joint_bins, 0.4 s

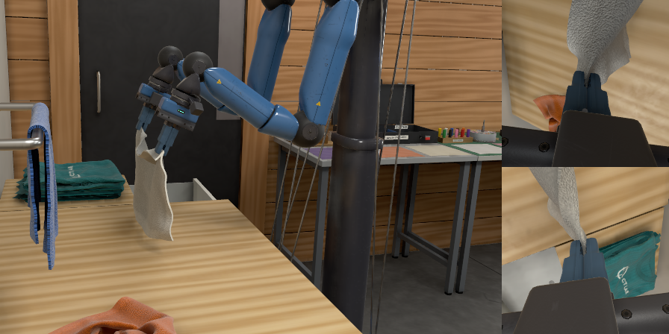R joints -4 4 120 -2 -102 -86, 513 -191 1087, 39 -1 -92, 92 0 39, 4. L joints -11 5 119 -5 -102 -80, 513 147 1086, 39 0 -92, -92 0 -39, 5. Torso joints 837. Base. Camera 768 1541 1384, -32 -92 -23, -95 32 4

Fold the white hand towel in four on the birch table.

126 114 144 127 130 130 0 127 114 144 128 130 131 0 128 128 128 128
